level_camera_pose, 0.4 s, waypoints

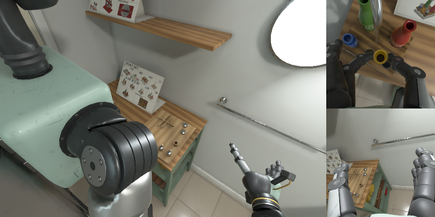R 322 458 258, 32 21 92, 90 25 -37, 126, tips 0 -75 145, 23 74 147, 0 74 147, -23 74 147. L -516 722 931, 24 79 56, 91 1 -41, 22, tips 0 20 144, 23 -78 145, 0 -19 146, -23 -87 141. Base. Camera 851, 3 68 73, 100 -4 0
R580615314532521592590525463126t500500500i500500500m500500500r500500500 L371680483524579556591501459022t500500500i500500500m500500500r500500500 B500500500

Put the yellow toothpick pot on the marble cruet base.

R581615314532521592590525463126 L364683489522579558593502462007t500488496m500519492r500498499 B501500500
